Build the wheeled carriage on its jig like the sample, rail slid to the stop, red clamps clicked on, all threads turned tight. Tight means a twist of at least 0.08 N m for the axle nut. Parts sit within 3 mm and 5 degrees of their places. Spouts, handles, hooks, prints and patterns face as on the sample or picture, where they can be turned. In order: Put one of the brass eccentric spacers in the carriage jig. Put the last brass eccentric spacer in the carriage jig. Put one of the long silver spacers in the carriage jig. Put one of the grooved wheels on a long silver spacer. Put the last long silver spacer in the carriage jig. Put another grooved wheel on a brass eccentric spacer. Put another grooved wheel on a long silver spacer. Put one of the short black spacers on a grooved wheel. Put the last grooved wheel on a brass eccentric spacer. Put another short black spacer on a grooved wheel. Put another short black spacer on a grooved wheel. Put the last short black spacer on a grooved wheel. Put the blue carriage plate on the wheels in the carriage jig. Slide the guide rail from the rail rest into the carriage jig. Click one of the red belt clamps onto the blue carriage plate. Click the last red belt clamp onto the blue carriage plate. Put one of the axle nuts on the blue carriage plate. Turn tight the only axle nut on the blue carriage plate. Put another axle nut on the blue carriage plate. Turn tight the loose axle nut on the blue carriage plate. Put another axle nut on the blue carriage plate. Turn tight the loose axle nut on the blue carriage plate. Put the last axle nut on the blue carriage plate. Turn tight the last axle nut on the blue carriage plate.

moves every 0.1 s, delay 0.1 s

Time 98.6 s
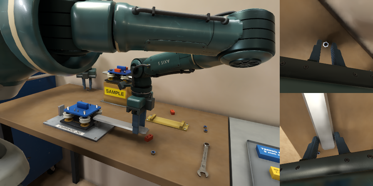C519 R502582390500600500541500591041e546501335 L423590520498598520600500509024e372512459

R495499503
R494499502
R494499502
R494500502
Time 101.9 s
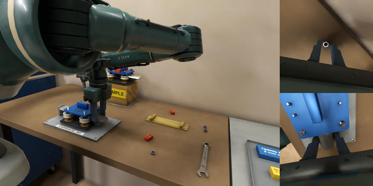C519 R463582408499600499541501591041e531507381 L423590520498598520600500509024e372512459

R500500500500501500508
hold
hold
hold
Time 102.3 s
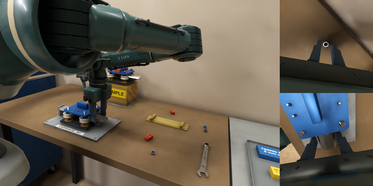C519 R463582408499600499542501591049e531507381 L423590520498598520600500509024e372512459

hold
R500489499
R500476499500499500478
R502468500500498500500e504478497
R505467499500496500500
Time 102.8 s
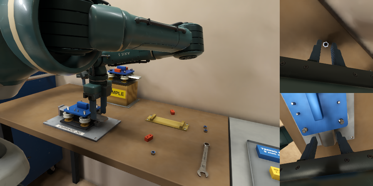C519 R463578407499600499541501591045e532504380 L423590520498598520600500509024e372512459

R513477497500491500500
R521490494500485500500
R525500492500482500500
R526505492500481500500
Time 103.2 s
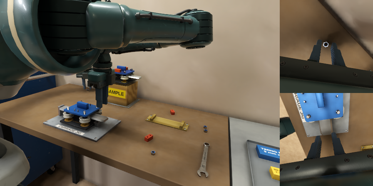C519 R468568406499600500529501596027e536498374 L423590520498598520600500509024e372512459

R527507493500481500500
R527507493500481500500
R527507492500481500500
R526506492500481500500
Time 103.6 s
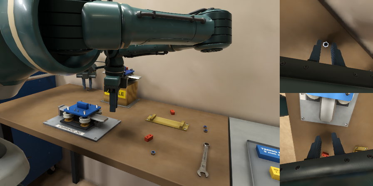C519 R479570402498600500501500600027e541498361 L423590520498598520600500509024e372512459

R526506493500481499500
R526506493500481499500
R527506493500480500500e505497473
R526507493500480500500
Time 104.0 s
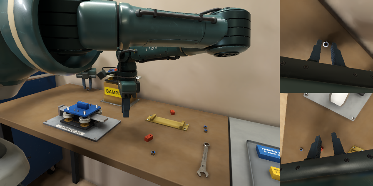C519 R490573399499600499474500596027e545499349 L423590520498598520600500509024e372512459

R526507493500481500500
R526506492501481500500
R526507492501481500500
R525509493500481499500
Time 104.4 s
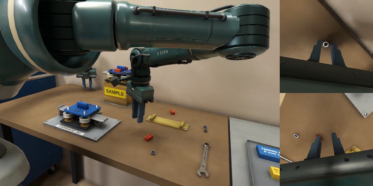C519 R502576395499600500447499585027e546499337 L423590520498598520600500509024e372512459

R521515494500482499500
R516521496500485499500
R509523497500491500500
R503520499
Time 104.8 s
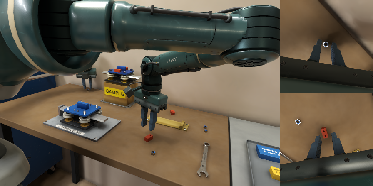C519 R510582392499600500428500569027e546501330 L423590520498598520600500509024e372512459

R500512500
hold
hold
hold
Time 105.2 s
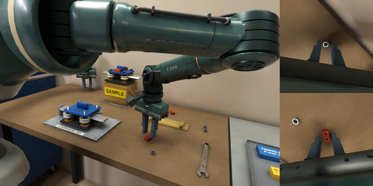C519 R511588392499600500426499567027e546502331 L423590520498598520600500509024e372512459

R501505501500499499500
R501509501
R501510500
R500508500
R500504500
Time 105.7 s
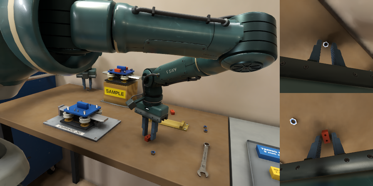C519 R511591392500600500425500566027e546503333 L423590520498598520600500509024e372512459

hold
R500500500
R500500500500500499473
hold
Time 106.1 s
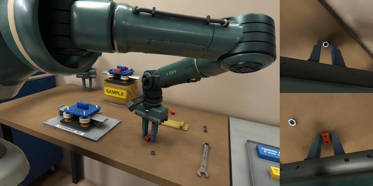C519 R511592392500600500425500566027e546503333 L423590520498598520600500509024e372512459

hold
hold
hold
hold
R499489500
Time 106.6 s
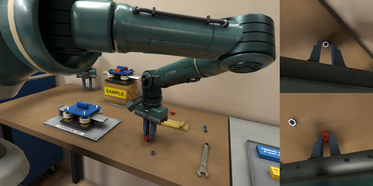C519 R511592392501600500425501566015e546503334 L423590520498598520600500509024e372512459

R497478501
R492470502500502501500e501489497
R485468502499506501500
R477474504499511500500
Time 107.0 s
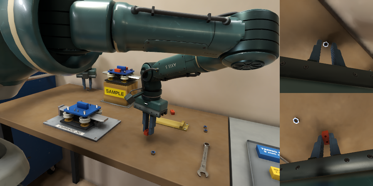C519 R510584392500600500426500567015e546501332 L423590520498598520600500509024e372512459

R471482505500516500500
R467489506500518500500
R466492506500518500500
R466495506500518500500
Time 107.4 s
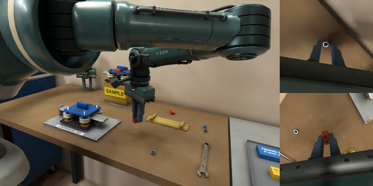C519 R499575395500600499441501581015e546499340 L423590520498598520600500509024e372512459

R466495506500519501500
R465495506500519501500e490497537
R466494507500518500500
R466494506500518500500
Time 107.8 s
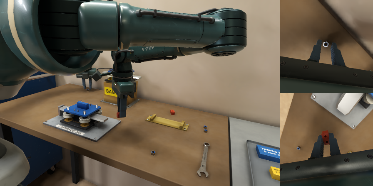C519 R484573398500600499465501594015e543498355 L423590520498598520600500509024e372512459

R466495506500519500500
R466494506500519500500
R465494506500519501500
R465494506500518501500
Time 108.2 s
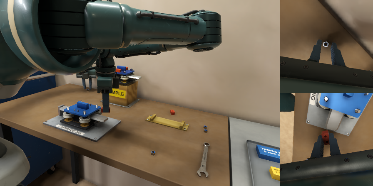C519 R470570401500600499491501600015e537499372 L423590520498598520600500509024e372512459

R466494507500518500500
R466494507500519500500e473499532
R466495506500519500500e473499530
R467498506501518500500e473501526
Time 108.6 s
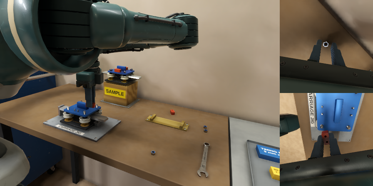C519 R455568404500600498518502598015e527499386 L423590520498598520600500509024e373512459

R471502505501516500500e474504522
R480509504500510501500
R489514502500505501500
R496510501
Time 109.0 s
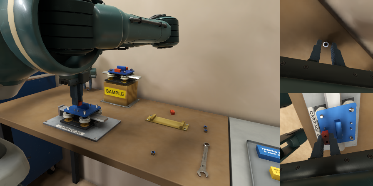C519 R443568407500600499539501592015e517501396 L423590520498598520600500509024e372512459

R499503500
hold
hold
R501501500
R501503499
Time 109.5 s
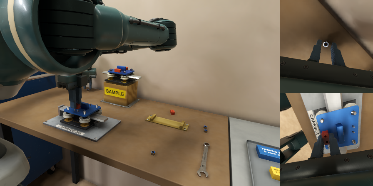C519 R442571407499600499541501591015e516503397 L423590520498598520600500509024e372512459

R501504499
R501504499
R501505500
R500506500
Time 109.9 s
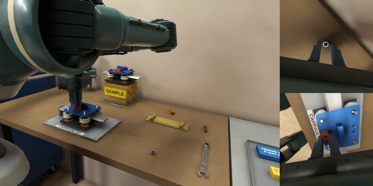C519 R442572407499600499541501591015e517503397 L423590520498598520600500509024e372512459

R500504500
R500502500
hold
hold
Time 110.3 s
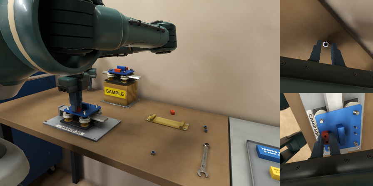C519 R442574407499600499541501591015e516504396 L423590520498598520600500509024e372512459

hold
R500502500
R500505500
R500507500
R500510500
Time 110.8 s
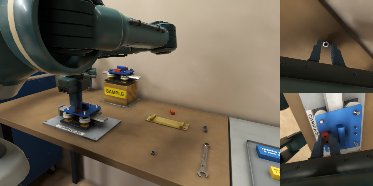C519 R442575407499600499541501591015e516505396 L423589520498598520600500509024e372512459

R500513500
R500515500
R500515500500500500500
hold
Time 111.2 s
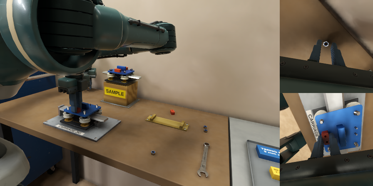C519 R442575407499600499541501591015e516505397 L423589520498598521600500509024e372512459

hold
R500510500
R500506500
R500503500
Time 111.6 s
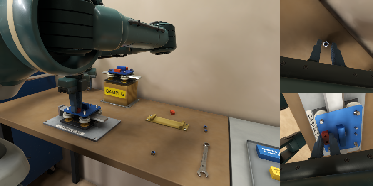C519 R442575407500600499541501591015e516505397 L423590520498598520600500509024e372512459

R500501500500500500510
R500501500500500500507
hold
R500500500
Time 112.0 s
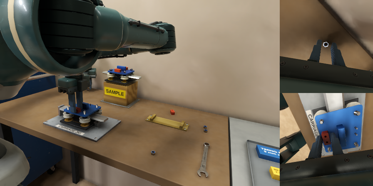C519 R442575407500600499541501591022e516505397 L423590520498598520600500509024e372512459

hold
hold
R501489501
R504478502500500500505
R514478507500503500500
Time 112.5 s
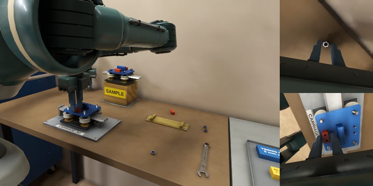C519 R443572407500600499541501591022e516504397 L423590520498598520600500509024e372512459

R526485512500508500500
R538492518500512500500
R546497522500514500500
R551500525500516500500
